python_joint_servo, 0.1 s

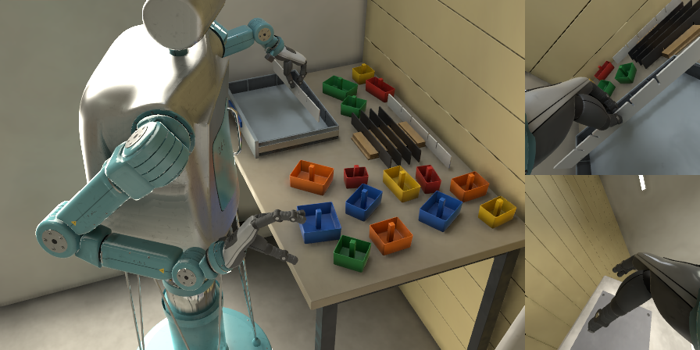R joints -47 -2 12 139 -6 35 17, 307 -269 292, 99 0 -10, 10 0 99, 96, tips 15 -12 123, 21 106 124, 4 106 125. L joints -36 37 56 104 59 -62 -5, 251 623 109, 1 -3 -100, -91 -42 0, 0, tips 15 -40 125, 21 -53 126, 4 -53 126. Torso joints 358. Base. Camera 356 -1092 1107, -10 77 -62, 99 10 -3
right.servo_j([-0.824, -0.038, 0.212, 2.428, -0.112, 0.612, 0.298])
right.gripper.move(0.096)
right.move_thumb(0.015, -0.012, 0.123)
right.move_index(0.021, 0.106, 0.124)
right.move_middle(0.004, 0.106, 0.125)
left.servo_j([-0.629, 0.653, 0.971, 1.821, 1.033, -1.083, -0.089])
left.gripper.move(0.000)
left.move_thumb(0.015, -0.040, 0.125)
left.move_index(0.021, -0.053, 0.126)
left.move_middle(0.004, -0.053, 0.126)
torso.move(0.358)
base.move(0.000, 0.000, 0.000)

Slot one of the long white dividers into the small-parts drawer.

left.servo_j([-0.626, 0.654, 0.968, 1.804, 1.055, -1.070, -0.122])
left.move_thumb(0.016, -0.050, 0.121)
left.move_index(0.021, -0.048, 0.123)
left.move_middle(0.004, -0.049, 0.124)
